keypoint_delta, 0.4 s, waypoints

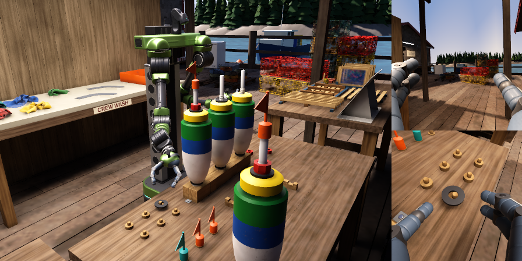R -146 646 1138, -18 53 -83, -98 -17 10, 68, tips 0 -43 146, 12 42 146, -12 42 146. L 262 495 2339, 22 -38 90, 98 12 -18, 108, tips 0 63 145, 12 -62 147, -12 -62 146. Base. Camera 726, 0 34 94, 100 1 0

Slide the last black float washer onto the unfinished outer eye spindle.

R498548447500497499500499499t500500500i500500500m500500500 L500500500504501500496500501t500501500i500500500m500499500 B500500500
